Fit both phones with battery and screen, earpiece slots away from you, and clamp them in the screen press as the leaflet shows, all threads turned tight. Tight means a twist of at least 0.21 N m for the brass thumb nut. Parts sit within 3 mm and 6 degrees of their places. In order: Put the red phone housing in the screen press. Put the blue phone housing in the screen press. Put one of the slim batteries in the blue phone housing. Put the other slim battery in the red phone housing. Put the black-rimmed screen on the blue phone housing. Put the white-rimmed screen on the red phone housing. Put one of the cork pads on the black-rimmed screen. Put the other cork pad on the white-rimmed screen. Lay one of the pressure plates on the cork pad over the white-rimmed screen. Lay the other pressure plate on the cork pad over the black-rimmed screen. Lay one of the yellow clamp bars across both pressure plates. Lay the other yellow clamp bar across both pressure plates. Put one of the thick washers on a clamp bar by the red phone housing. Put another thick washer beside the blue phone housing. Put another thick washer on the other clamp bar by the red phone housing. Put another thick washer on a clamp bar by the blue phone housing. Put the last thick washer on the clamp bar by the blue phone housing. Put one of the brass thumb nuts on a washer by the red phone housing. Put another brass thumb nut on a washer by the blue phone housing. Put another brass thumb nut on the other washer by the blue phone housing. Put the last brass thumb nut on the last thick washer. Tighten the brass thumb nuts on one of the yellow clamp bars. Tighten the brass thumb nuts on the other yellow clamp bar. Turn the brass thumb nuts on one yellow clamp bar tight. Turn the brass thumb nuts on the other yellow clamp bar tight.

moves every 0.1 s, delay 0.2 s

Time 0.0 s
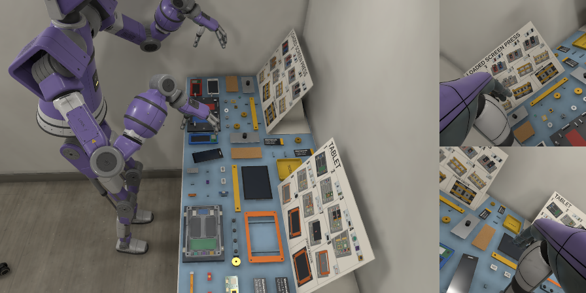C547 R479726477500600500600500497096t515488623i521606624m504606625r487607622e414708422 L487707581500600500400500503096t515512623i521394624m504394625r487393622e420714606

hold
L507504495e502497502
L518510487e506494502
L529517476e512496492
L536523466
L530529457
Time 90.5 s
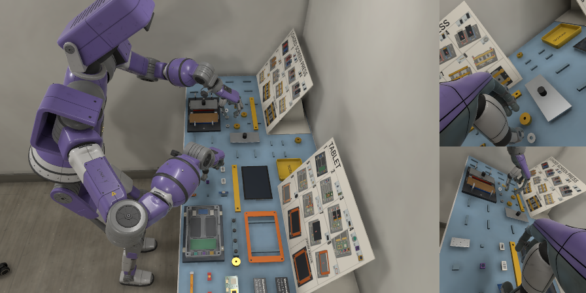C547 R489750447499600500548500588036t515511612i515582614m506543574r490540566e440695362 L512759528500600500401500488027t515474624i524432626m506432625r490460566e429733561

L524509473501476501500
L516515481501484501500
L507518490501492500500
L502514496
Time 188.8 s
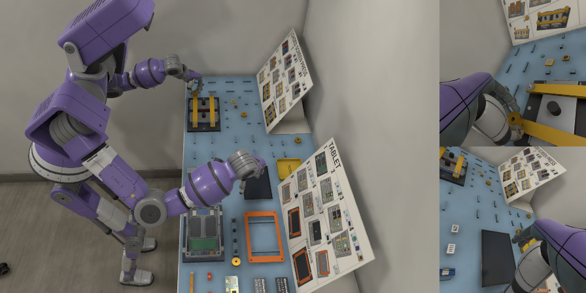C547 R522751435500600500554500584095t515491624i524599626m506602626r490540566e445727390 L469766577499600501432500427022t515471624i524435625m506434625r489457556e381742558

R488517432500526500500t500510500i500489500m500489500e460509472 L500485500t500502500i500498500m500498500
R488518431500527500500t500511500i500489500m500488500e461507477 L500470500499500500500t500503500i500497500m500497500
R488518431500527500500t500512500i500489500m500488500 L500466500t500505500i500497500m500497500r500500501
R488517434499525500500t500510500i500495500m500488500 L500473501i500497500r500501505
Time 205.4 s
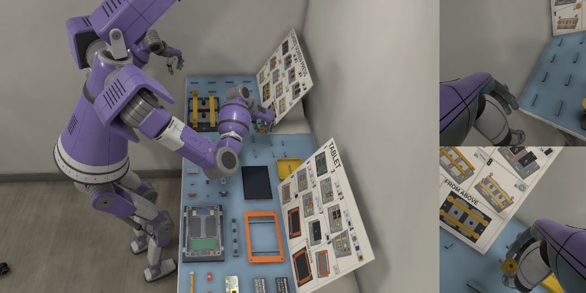C547 R533760511501600500600499508021t514529624i523565625m506564625r490543556e496728435 L446750598500600500443500418033t515477624i524429625m506429625r490460566e369740565

R433501527499480501500e491510513
R435500529499478501500e491510519
R444501527500480501500e492509519
R452502523500482501500e493508518
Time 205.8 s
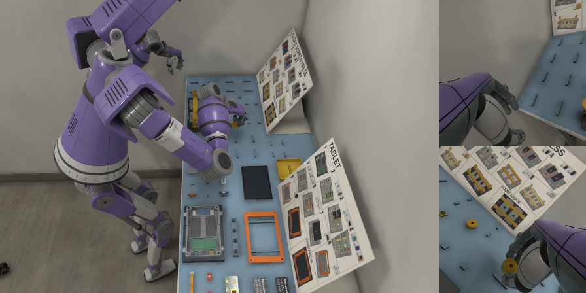C547 R506760521501600500594499534021t514529624i523565625m506564625r490543556e492732440 L446750598500600500443500418033t515477624i524429625m506429625r490460566e369740565

R465502518500487501500
R476504512500491501500
R488503506
R495501502500498500500
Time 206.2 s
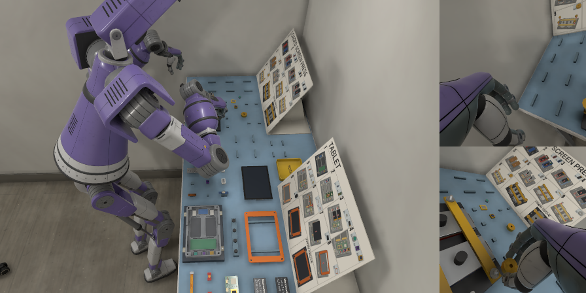C547 R491762529500600500586500552021t514529624i523565625m506564625r490543556e490735446 L446750598500600500443500418033t515477624i524429625m506429625r490460566e369740565

hold
hold
R501500500
R501502500
R501505500500500501500
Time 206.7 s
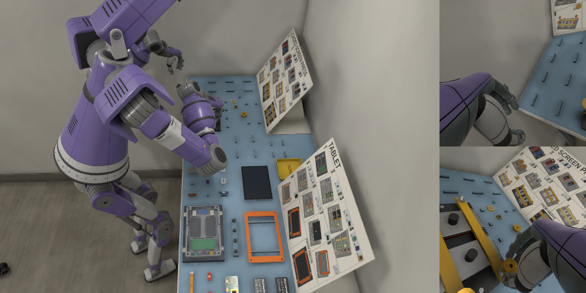C547 R489762529500600500585500553021t514529624i523565625m506564625r490543556e489735446 L446750598500600500443500418033t515477624i524429625m506429625r490460566e369740565

R501506500
R501506500
R500506500
R499506500
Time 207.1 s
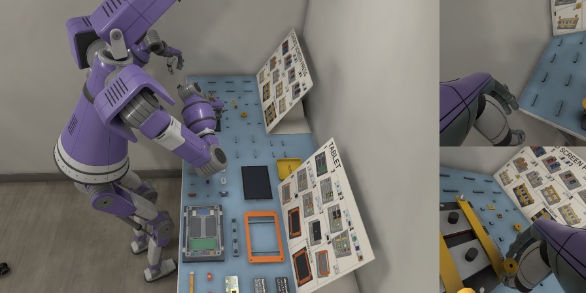C547 R490764529499600500585501553021t514529624i523565625m506564625r490543556e489735445 L446750598500600500443500418033t515477624i524429625m506429625r490460566e369740565

R500504500
hold
hold
Rt501507498i500496499m500498499
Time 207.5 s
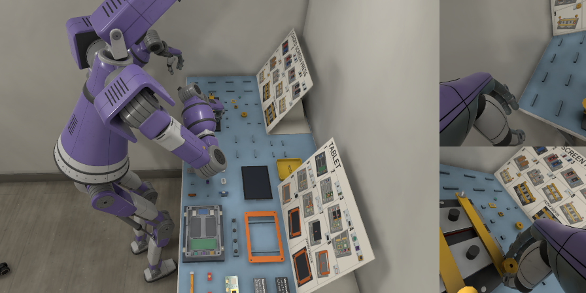C547 R490766529499600500585500553021t514528624i524565625m506564625r490543556e488736445 L446750598500600500443500418033t515477624i524429625m506429625r490460566e369740565

Rt500502500i500499500m500499500
Rt500499500i500501500m500501500
Rt500499500i500502500m500502500
Rt500498500i500502500m500502500
Rt500498500i500503500m500503500
Rt500497500i500503500m500503500
Rm500504500r500499504
Rt501498500i500502500r500498506
Rt501498500r500497507
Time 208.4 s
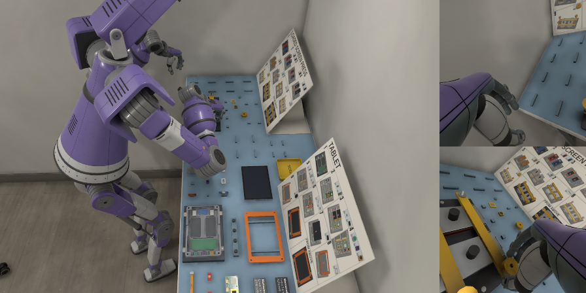C547 R490766529499600500585500553029t514524624i524569625m506568625r490543556e488736445 L446750598500600500443500418033t515477624i524429625m506429625r490460566e369740565

Rr500499505
Rr500500504
R500496500t500497500i500503500m500503500
R503486500
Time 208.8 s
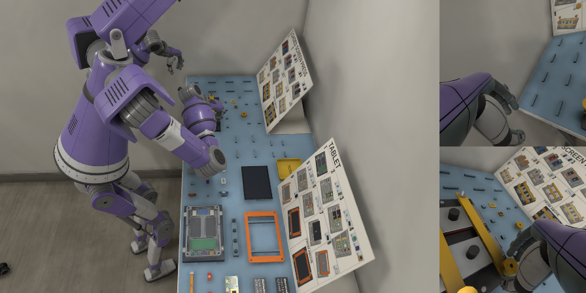C547 R490766529499600500585500553033t515523624i524571625m506571625r490540564e488736445 L446750598500600500443500418033t515477624i524429625m506429625r490460566e369740565

R511478501r500500501
R532482503e516486501
R549492507e519483500
R556498518e516483508
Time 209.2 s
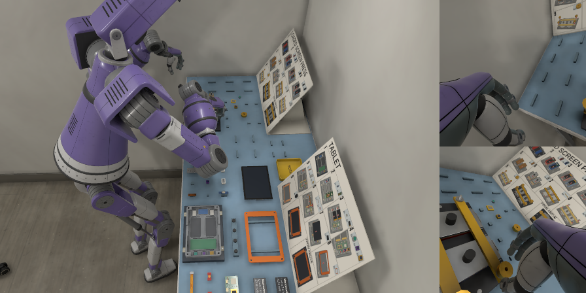C547 R493760530499600501585500553039t515520624i524574625m506574625r490540566e492733446 L446750598500600500443500418033t515477624i524429625m506429625r490460566e369740565

R551499529e512486521
R546500539500500499500e508486532
R538506540e504489535
R528514532e499493529
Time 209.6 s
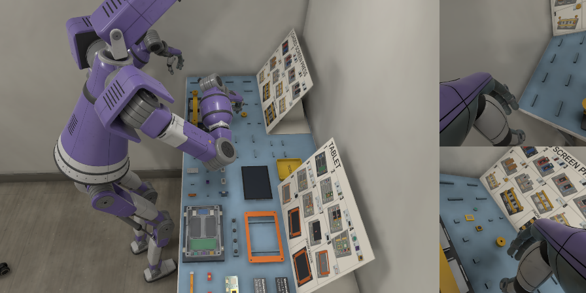C547 R514759538499600500585501553039t515520624i524574625m506574625r490540566e497727453 L446750598500600500443500418033t515477624i524429625m506429625r490460566e369740565

R518522522e496500519
R509522511e495504509
R502518504e496505503
R500511501
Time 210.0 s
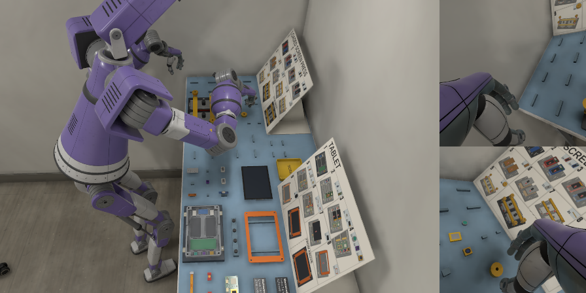C547 R525765550499600499585501553039t515520624i524574625m506574625r490540566e497725462 L446750598500600500443500418033t515477624i524429625m506429625r490460566e369740565

hold
hold
R499500500
R499502500
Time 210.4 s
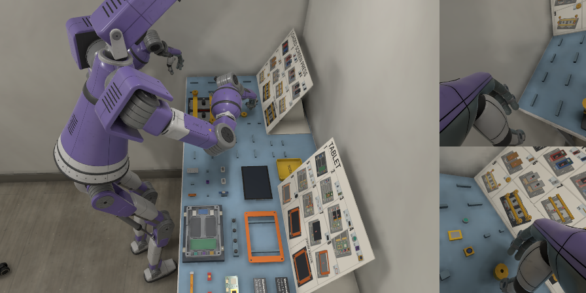C547 R525769550500600500585500553039t515520624i524574625m506574625r490540566e496726462 L446750598500600500443500418033t515477624i524429625m506429625r490460566e369740565

R500510500
R500517500
R500518500500501500500
R499513500
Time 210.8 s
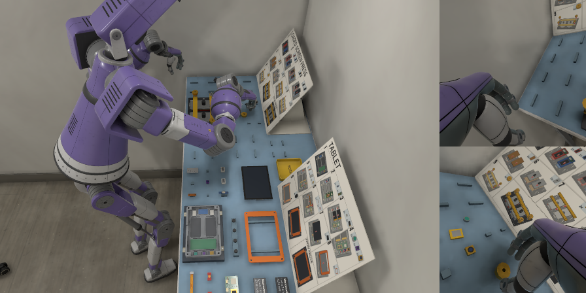C547 R525772550500600500585500553039t515520624i524574625m506574625r490540566e495727462 L446750598500600500443500418033t515477624i524429625m506429625r490460566e369740565

R499508500
Rt500504500i500497500m500497500
Rt500509500i500491500m500491500
R500501500t500511500i500489500m500489500
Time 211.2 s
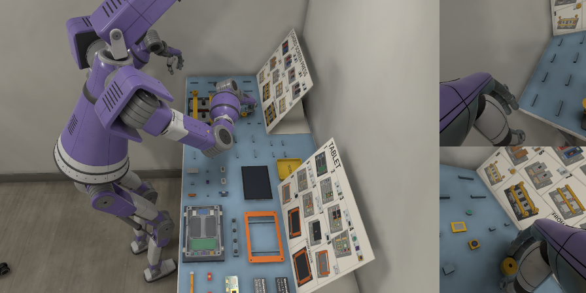C547 R525776550500600500585500552038t515520624i524573625m506573625r490540566e494728462 L446750598500600500443500418033t515477624i524429625m506429625r490460566e369740565

Rt500502500i500499500m501500500
Rt501506499i500498499m500499499r500500498
Rt501510497i499496498m500497498r500500497
Rt501509498i499496499m500496499
Rt500505499r500500497
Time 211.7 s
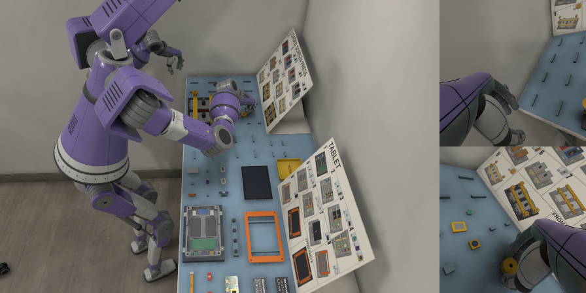C547 R525776550500600500585500552023t515529624i524567625m506567625r490540565e494728462 L446750598500600500443500418033t515477624i524429625m506429625r490460566e369740565

Rr500500497
hold
Rt501506499r500501497
R501497500i500496499
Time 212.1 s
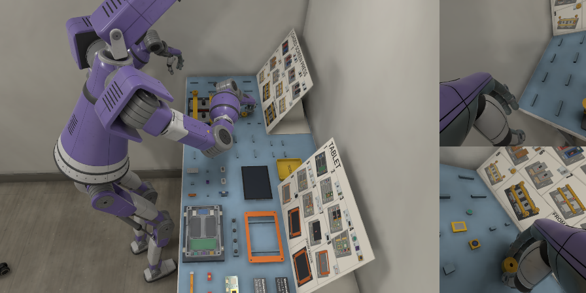C547 R525776550500600500585500552022t515529624i523566625m506566625r490541561e494728462 L446750598500600500443500418033t515477624i524429625m506429625r490460566e369740565

R500487499t501507498m500497499r500501497
R498475501r500501497
R490462507t500508498i499495499m500496499
R479460516r500501499e504489516
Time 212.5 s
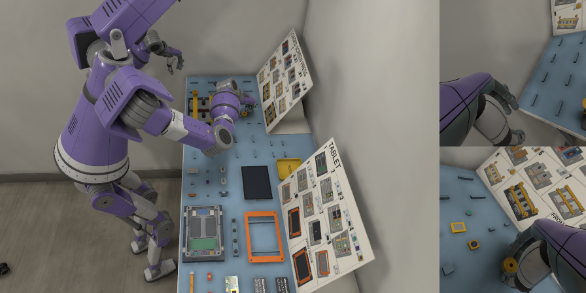C547 R525773550500600500585500552021t515529624i524566625m506566625r490542558e495727462 L446750598500600500443500418033t515477624i524429625m506429625r490460566e369740565

R462472527500499501500t501508498r500501499e495493528
R450488536t501510498m500496499e484499536
R446498538e477502540
R449499537m500495499e478498538
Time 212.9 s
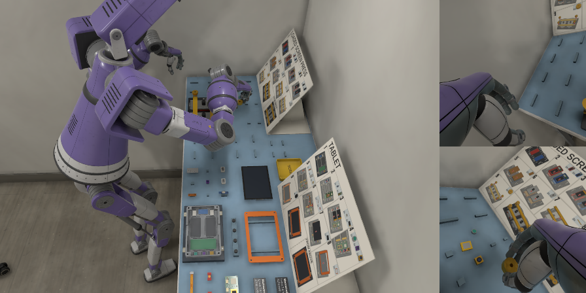C547 R514760558499600500585501553021t515529624i524566625m506565625r490543556e493725472 L447750598500600500443500418033t515477624i524429625m506429625r490460566e369740565

R454499533i499494499e484491534
R463500526e491485528
R473502519e496485520
R483504512e499489513
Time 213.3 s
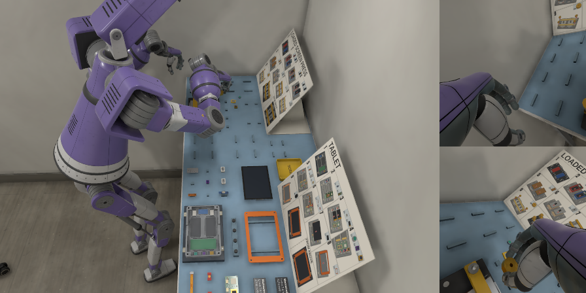C547 R494760572499600500585501553021t515530624i524566625m506565625r490543555e486722486 L446750598500600500443500418033t515477624i524429625m506429625r490460566e369740565

R492503506e500495506
Re500498501
hold
hold
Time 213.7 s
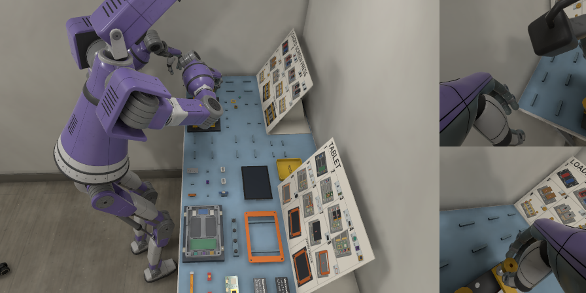C547 R488761577499600500585501553021t515530624i523565625m506565625r490543555e485719490 L446750598500600500443500418033t515477624i524429625m506429625r490460566e369740565

R500501500
R500502500501500500500e502498500
R499504501e504497500
R500506500e504496500
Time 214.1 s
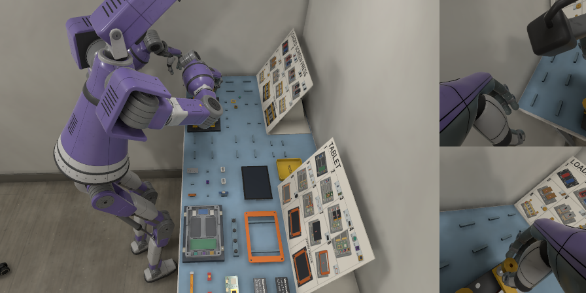C547 R488761577499600500585501553021t515530624i523565625m506565625r490543555e485719490 L446750598500600500443500418033t515477624i524429625m506429625r490460566e369740565

R500506500e503496501
R501505500e503495501
R500506500e503496501
R500506500e503496501
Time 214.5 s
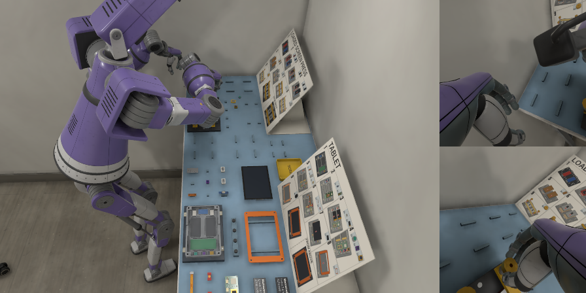C547 R488763577499600501585500553021t515530624i523565625m506565625r490543555e487717490 L446750598500600500443500418033t515477624i524429625m506429625r490460566e369740565

R500504500e502496501
R500502500e501498501
R500501500e501499501
Rt502510498i500495499m499495498
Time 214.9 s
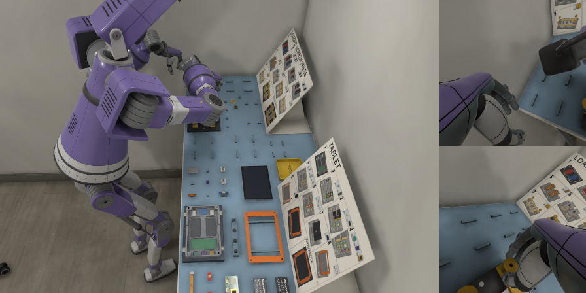C547 R488765577499600501585500553021t515530624i523565625m506565625r490543555e488716490 L446750598500600500443500418033t515477624i524429625m506429625r490460566e369740565

hold
Rt501506498i500497499m500497498 L502500500500502500500t500502500i500498500m500498500
Rt500502500i499499500m501499500 L509502500500508500500
Rt500499500i499501500m501501501 L518504501500516500500t500502500
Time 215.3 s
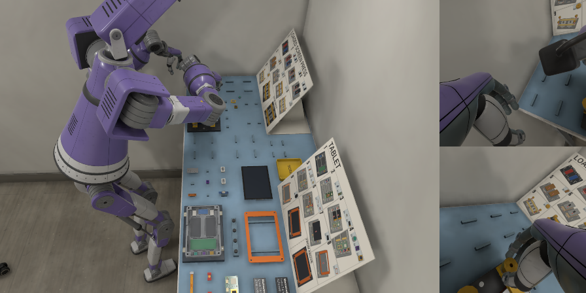C547 R488765577499600501585500553021t515529624i524565625m506565625r490543555e488715490 L446750598500600500443500418033t515477624i524429625m506429625r490460566e369740565

Rt500499500i499502500m500502501 L526505502500524500500
R500496500i500500499m500501500 L531506501500529500500
R500481499i500501500e507489502 L532507500500531500500
R500469490500499500500t500495500i500505500m500505500r500500501e516485495 L532506497500531499500
